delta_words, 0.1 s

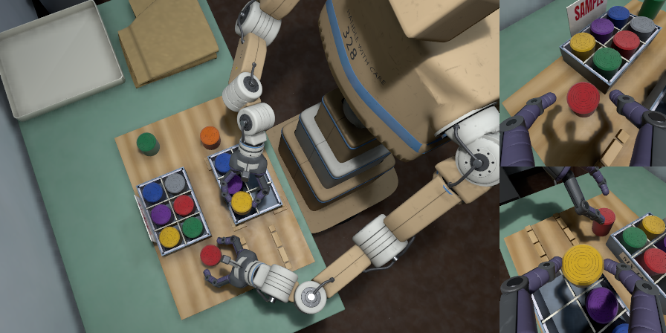R -21 1169 186, -15 71 -69, -98 0 21, 50, tips 0 -33 146, 0 33 146. L -92 1206 42, -67 69 27, 38 0 93, 70, tips 0 44 146, 0 -43 146. Base. Camera 1315, 0 97 23, 100 0 0

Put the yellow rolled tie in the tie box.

R down 3 close 15t500515497i500479495 L right 0 open 1t500500500i500500500 B500500500
